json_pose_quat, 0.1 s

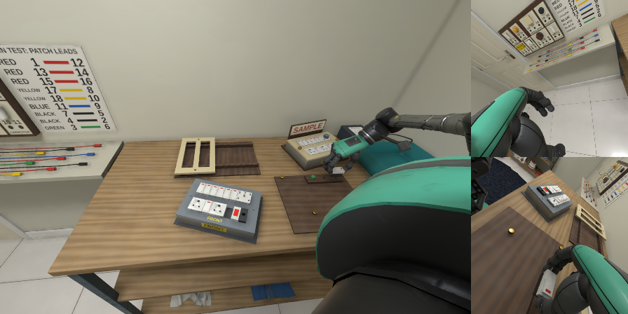R 284 -652 98, -1 0 -100, 53 85 0, 41, tips 15 18 124, 24 74 125, 6 74 125, -9 41 58, -22 41 53. L 423 520 378, 0 -1 -100, -100 0 0, 55, tips 15 -12 124, 24 -81 126, 6 -82 125, -10 -40 66, -21 -39 60. Base. Head -35 37. Camera 108 -50 551, 62 -46 -63, -58 -82 3
{"right": {"position": [0.284, -0.652, 0.098], "rotation": [0.005, -0.274, -0.962, 0.001], "gripper": 0.041, "thumb": [0.015, 0.018, 0.124], "index": [0.024, 0.074, 0.125], "middle": [0.006, 0.074, 0.125], "ring": [-0.009, 0.041, 0.058], "little": [-0.022, 0.041, 0.053]}, "left": {"position": [0.423, 0.520, 0.378], "rotation": [0.003, 0.708, -0.706, 0.001], "gripper": 0.055, "thumb": [0.015, -0.012, 0.124], "index": [0.024, -0.081, 0.126], "middle": [0.006, -0.082, 0.125], "ring": [-0.010, -0.040, 0.066], "little": [-0.021, -0.039, 0.060]}, "base": [0.000, 0.000, 0.000], "head": [-0.617, 0.641]}

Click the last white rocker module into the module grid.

{"right": {"position": [0.291, -0.626, 0.104], "rotation": [0.006, -0.237, -0.972, 0.001], "gripper": 0.026, "thumb": [0.015, 0.029, 0.122], "index": [0.023, 0.069, 0.124], "middle": [0.006, 0.069, 0.123], "ring": [-0.010, 0.042, 0.057], "little": [-0.022, 0.042, 0.051]}, "left": {"rotation": [0.003, 0.708, -0.707, 0.001], "thumb": [0.015, -0.011, 0.124]}}
